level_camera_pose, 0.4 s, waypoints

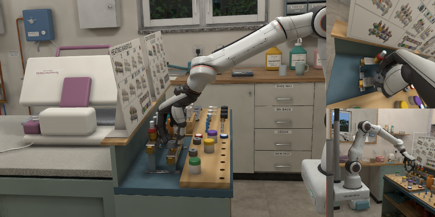R 10 462 1329, -1 100 -5, -71 3 71, 33, tips 21 40 176, 34 93 178, 9 94 178, -14 57 92, -31 56 83. Base. Camera 1435, -1 25 97, 100 5 0
R503615582499600495429503571033t500500500i500500500m500500500r500500500l500500500 B500500500

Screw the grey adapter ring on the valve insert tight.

R502616582496600496463503593017t501515496i499492499m499493498r500500499l501500499
